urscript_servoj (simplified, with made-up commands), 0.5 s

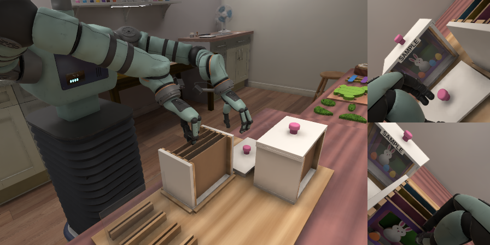R joints 116 34 -108 94 -139 77 -93, 583 -25 918, 8 -1 -100, 98 -20 8, 0, tips 12 31 105, 14 44 106, 5 37 59. L joints 67 52 -53 96 70 -82 74, 610 171 877, 0 0 -100, -99 12 0, 38, tips 13 -14 104, 18 -64 105, 4 -65 105. Torso joints 203. Base. Camera 877 -419 1207, -56 70 -43, 80 60 -7
right: servoj([2.0211, 0.5890, -1.8765, 1.6412, -2.4272, 1.3509, -1.6262])
right: rq_move(255)
right: set_thumb([0.012, 0.031, 0.105])
right: set_index([0.014, 0.044, 0.106])
right: set_middle([0.005, 0.037, 0.059])
left: servoj([1.1715, 0.9037, -0.9309, 1.6699, 1.2249, -1.4263, 1.2951])
left: rq_move(135)
left: set_thumb([0.013, -0.014, 0.104])
left: set_index([0.018, -0.064, 0.105])
left: set_middle([0.004, -0.065, 0.105])
set_torso([0.203])
set_base([0.000, 0.000, 0.0000])

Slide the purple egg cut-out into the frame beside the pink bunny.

right: servoj([2.0260, 0.5923, -1.8745, 1.6419, -2.4215, 1.3517, -1.6320])
right: rq_move(230)
right: set_thumb([0.013, 0.025, 0.104])
right: set_index([0.013, 0.054, 0.105])
right: set_middle([0.005, 0.037, 0.061])
set_base([0.000, 0.000, 0.0005])
